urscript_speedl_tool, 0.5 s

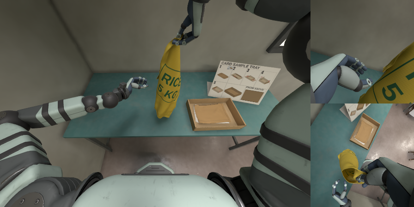R 74 171 394, -64 72 28, 68 69 -24, 0, tips 13 41 104, 20 44 106, 3 39 105, -11 38 102. L -51 393 405, 94 25 25, 26 -3 -96, 23, tips 13 -22 104, 17 -57 106, 3 -57 105, -11 -58 102. Base. Head 0 55. Camera 1549, 0 82 57, 100 0 0

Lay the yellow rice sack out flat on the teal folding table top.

speedl(in_tool([0.001, 0.000, 0.000, 0.00, 0.00, 0.00]), a=5) # right
rq_move(253) # right
set_thumb([0.000, 0.000, 0.000]) # right
set_index([0.000, 0.000, 0.000]) # right
set_middle([0.000, 0.000, 0.000]) # right
set_ring([0.000, 0.000, 0.000]) # right
speedl(in_tool([0.034, -0.014, 0.073, -0.05, -0.03, 0.00]), a=5) # left
rq_move(179) # left
set_thumb([0.000, 0.000, 0.000]) # left
set_index([0.000, 0.000, 0.000]) # left
set_middle([0.000, 0.000, 0.000]) # left
set_ring([0.000, 0.000, 0.000]) # left
set_base([0.000, 0.000, 0.000])
set_head([0.00, 0.00])
